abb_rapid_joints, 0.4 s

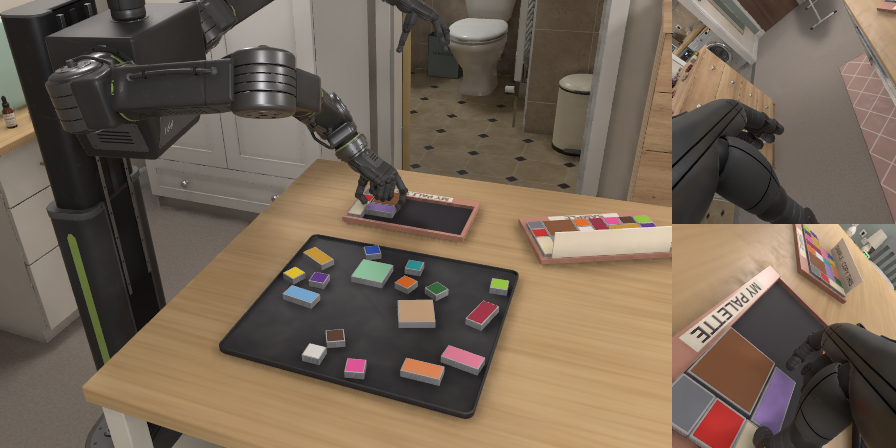R joints 99 7 -120 101 -124 72 -63, 502 28 875, 0 0 -100, 98 -18 0, 38, tips 12 5 99, 13 74 99, 5 38 53, -9 35 47, -18 35 43. L joints 125 69 -112 105 77 -72 49, 539 359 1091, 0 0 -100, -98 -20 0, 81, tips 13 10 103, 18 -89 104, 3 -90 105, -11 -90 102, -24 -88 86. Torso joints 701. Base. Camera 704 -1089 1496, -22 83 -50, 97 23 -5
T_ROB_R: MoveAbsJ [99.4,7.0,-120.2,101.0,-124.1,72.3,-62.9], vmax, fine, tool0;
T_ROB_R: g_MoveTo 38.5;
T_ROB_R: Set_thumb [11.8,4.7,99.1];
T_ROB_R: Set_index [12.7,73.9,99.3];
T_ROB_R: Set_middle [5.1,37.6,52.9];
T_ROB_R: Set_ring [-8.6,34.8,47.3];
T_ROB_R: Set_little [-18.1,34.7,43.1];
T_ROB_L: MoveAbsJ [124.7,69.2,-112.5,105.2,76.5,-71.5,48.9], vmax, fine, tool0;
T_ROB_L: g_MoveTo 80.6;
T_ROB_L: Set_thumb [12.7,10.3,103.3];
T_ROB_L: Set_index [17.7,-89.0,104.3];
T_ROB_L: Set_middle [3.3,-89.5,105.2];
T_ROB_L: Set_ring [-10.5,-90.1,102.1];
T_ROB_L: Set_little [-23.7,-87.9,85.7];
Set_torso [700.9];
Set_base [0.0,0.0,0.0];

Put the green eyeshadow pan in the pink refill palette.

T_ROB_R: MoveAbsJ [102.8,12.8,-119.7,102.4,-120.7,73.0,-64.8], vmax, fine, tool0;
T_ROB_R: g_MoveTo 40.8;
T_ROB_R: Set_thumb [12.8,3.2,97.2];
T_ROB_R: Set_index [12.7,74.5,97.8];
T_ROB_R: Set_middle [5.1,36.9,60.2];
T_ROB_R: Set_ring [-8.6,33.8,53.0];
T_ROB_R: Set_little [-18.2,33.0,48.8];
T_ROB_L: MoveAbsJ [124.7,69.2,-112.5,105.2,76.5,-71.6,49.0], vmax, fine, tool0;
Set_base [-0.2,0.0,0.0];
